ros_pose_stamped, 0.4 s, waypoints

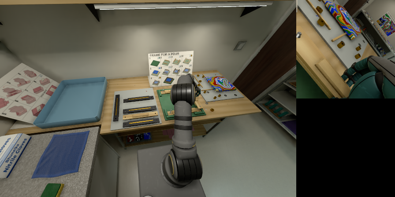R 510 -304 61, -5 -4 -100, 6 -100 3, 31, tips 15 17 104, 18 62 105, 2 60 107. Base. Head -9 49. Camera 17 147 654, 65 -10 -75, -15 -99 0
pose: {position: {x: 0.5097, y: -0.3040, z: 0.0612}, orientation: {x: 0.999, y: 0.030, z: -0.026, w: 0.017}}
gripper: {position: 0.0314}
thumb: {thumb_x: 0.0147, thumb_y: 0.0169, thumb_z: 0.1040}
index: {index_x: 0.0183, index_y: 0.0615, index_z: 0.1052}
middle: {middle_x: 0.0024, middle_y: 0.0602, middle_z: 0.1067}
base: {forward: 0.0000, left: 0.0000, turn_left: 0.000}
head: {pan: -0.150, tilt: 0.850}

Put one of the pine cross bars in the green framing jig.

pose: {position: {x: 0.5097, y: -0.3037, z: 0.0297}, orientation: {x: 0.999, y: 0.030, z: -0.026, w: 0.018}}
gripper: {position: 0.0164}
thumb: {thumb_x: 0.0146, thumb_y: 0.0276, thumb_z: 0.1017}
index: {index_x: 0.0186, index_y: 0.0579, index_z: 0.1046}
middle: {middle_x: 0.0029, middle_y: 0.0538, middle_z: 0.1048}
base: {forward: -0.0002, left: -0.0001, turn_left: 0.000}
head: {pan: -0.149, tilt: 0.848}
